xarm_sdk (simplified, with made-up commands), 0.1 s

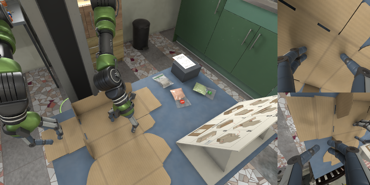R 506 -198 107, 18 37 -91, -6 93 36, 20, tips 0 -19 146, 12 18 146, -12 18 146. L 536 57 18, 2 -6 -100, 91 41 -1, 88, tips 0 53 145, 12 -51 145, -12 -52 146. Base. Camera 852 -83 640, -53 36 -77, 53 85 3
right.set_servo_cartesian([505.7, -198.3, 106.6, 158.2, 10.9, 179.5])
right.set_gripper_position(134)
right.move_thumb(0.0, -19.2, 145.7)
right.move_index(11.5, 17.6, 146.3)
right.move_middle(-11.5, 17.9, 146.5)
left.set_servo_cartesian([535.8, 56.6, 18.3, -179.6, 3.7, 114.2])
left.set_gripper_position(592)
left.move_thumb(0.0, 53.1, 144.7)
left.move_index(11.5, -51.4, 145.0)
left.move_middle(-11.5, -52.4, 146.4)
base.move(0.0, 0.0, 0.0)

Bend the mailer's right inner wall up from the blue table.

right.set_servo_cartesian([473.8, -252.2, 72.9, 148.7, 3.8, 179.2])
right.set_gripper_position(135)
right.move_thumb(0.0, -18.8, 145.7)
right.move_index(11.5, 17.4, 146.5)
right.move_middle(-11.5, 17.7, 146.5)
left.set_servo_cartesian([531.2, 59.1, 4.4, -180.2, 3.9, 114.9])
left.set_gripper_position(593)
left.move_thumb(0.0, 53.3, 145.1)
left.move_index(11.5, -51.8, 147.0)
left.move_middle(-11.5, -51.4, 146.6)
base.move(0.0, 0.1, 0.0)
